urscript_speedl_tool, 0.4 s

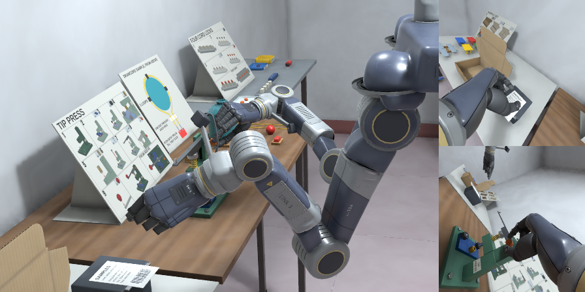R -38 551 1615, -77 59 -24, -26 -64 -72, 11, tips 18 26 124, 18 61 126, 6 45 63, -10 43 56, -22 42 50. L -171 503 1085, -55 62 57, 72 0 69, 19, tips 15 -23 125, 15 -71 125, 6 -44 74, -10 -40 66, -22 -39 60. Base. Camera 714, -2 33 94, 100 6 0

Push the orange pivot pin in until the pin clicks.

speedl(in_tool([0.019, 0.001, -0.015, 0.00, 0.00, 0.00]), a=5) # right
rq_move(210) # right
set_thumb([-0.004, 0.001, 0.000]) # right
set_index([-0.006, 0.008, -0.001]) # right
set_middle([0.000, -0.002, 0.021]) # right
set_ring([0.000, -0.005, 0.014]) # right
set_little([0.000, -0.005, 0.015]) # right
speedl(in_tool([0.000, 0.000, 0.000, 0.00, 0.00, 0.00]), a=5) # left
rq_move(205) # left
set_thumb([0.000, 0.000, 0.000]) # left
set_index([0.000, 0.000, 0.000]) # left
set_middle([0.000, 0.000, 0.000]) # left
set_ring([0.000, 0.000, 0.000]) # left
set_little([0.000, 0.000, 0.000]) # left
set_base([0.000, 0.000, 0.000])
